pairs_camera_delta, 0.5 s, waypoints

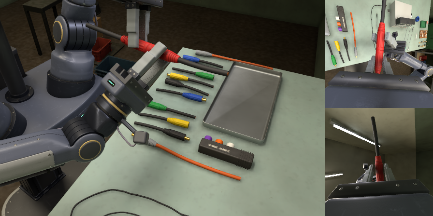R 0 -104 555, 68 -73 4, 30 33 89, 30. L -50 -135 582, -4 98 22, -51 17 -84, 20. Camera 640, 1 -75 -66

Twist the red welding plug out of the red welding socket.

R: position x=+0 y=+0 z=+0 rotation rx=+0.0 ry=+0.1 rz=+0.0 grip=-30 | L: position x=+0 y=+0 z=+0 rotation rx=-0.5 ry=-0.3 rz=+0.4 grip=-20
